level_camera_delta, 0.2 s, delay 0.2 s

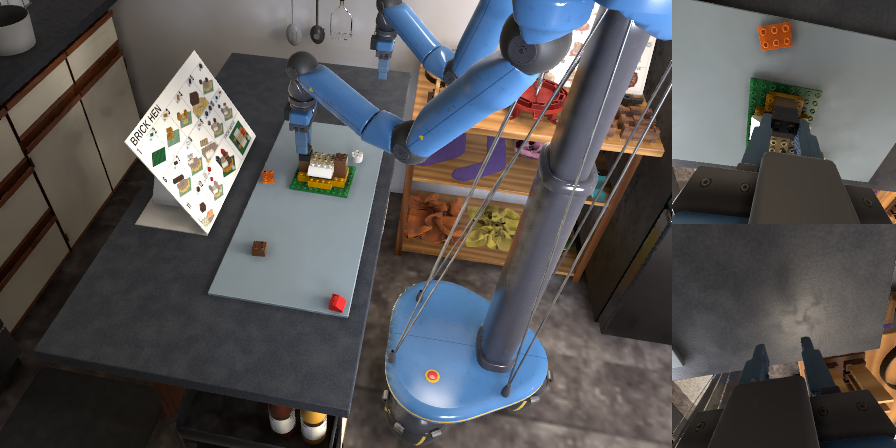R 169 910 1610, 0 100 1, 18 -1 98, 41. L -68 884 1180, -1 100 0, 21 0 98, 30. Base. Camera 1910, 1 71 71, 100 -2 0

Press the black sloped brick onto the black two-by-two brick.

R499500500 L500496500500500500470 B500500500
